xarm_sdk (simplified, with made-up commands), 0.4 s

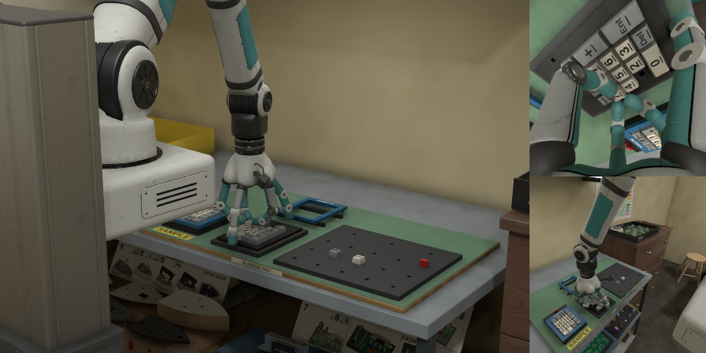R 518 178 36, 0 0 -100, -10 99 0, 15, tips 0 -15 132, 89 -29 145, 9 14 133, -9 14 134, -89 -29 145. Base. Camera -658 -990 640, 69 66 -29, 69 -72 0
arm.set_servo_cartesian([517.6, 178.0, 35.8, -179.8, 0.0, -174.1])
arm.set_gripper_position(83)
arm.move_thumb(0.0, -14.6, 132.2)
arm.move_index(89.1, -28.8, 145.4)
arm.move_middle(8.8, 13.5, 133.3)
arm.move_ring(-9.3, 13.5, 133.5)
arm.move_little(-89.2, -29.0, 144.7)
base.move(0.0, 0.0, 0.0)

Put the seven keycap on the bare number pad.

arm.set_servo_cartesian([517.7, 177.1, 35.4, -179.9, 0.0, -174.1])
arm.set_gripper_position(102)
arm.move_thumb(0.0, -16.6, 131.4)
arm.move_index(88.8, -28.6, 145.6)
arm.move_middle(9.9, 14.8, 133.3)
arm.move_ring(-10.3, 14.9, 133.5)
arm.move_little(-89.3, -29.0, 144.7)
base.move(0.1, -0.1, 0.0)
